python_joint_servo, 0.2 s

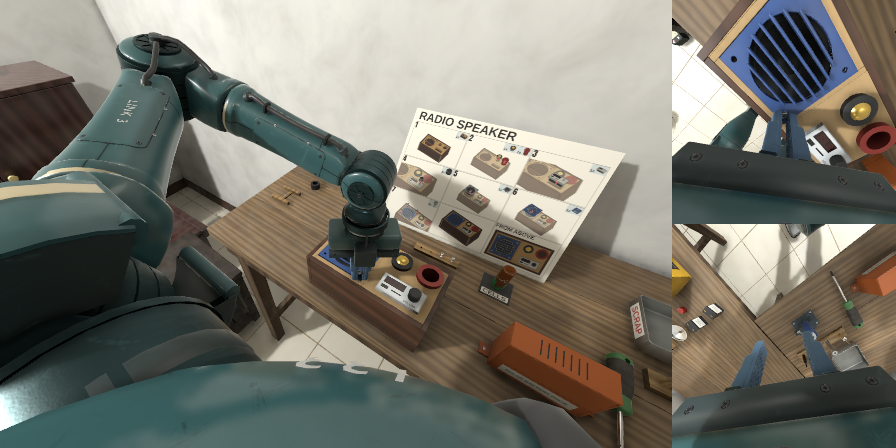R joints 118 90 -97 114 -81 108 -133, 334 -435 1064, 1 0 -100, 36 93 1, 49. L joints 106 50 -117 129 89 -72 -66, 341 181 916, 0 -1 -100, 61 -79 1, 8. Torso joints 391. Base. Head 37 45. Camera 94 49 1321, 56 43 -71, 61 -80 0
right.servo_j([2.059, 1.572, -1.701, 1.989, -1.420, 1.889, -2.328])
right.gripper.move(0.049)
left.servo_j([1.844, 0.881, -2.036, 2.255, 1.550, -1.258, -1.152])
left.gripper.move(0.008)
torso.move(0.391)
base.move(0.000, 0.000, 0.000)
head.move(0.651, 0.786)

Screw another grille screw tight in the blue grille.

left.servo_j([1.841, 0.890, -2.032, 2.261, 1.543, -1.268, -1.644])
left.gripper.move(0.000)
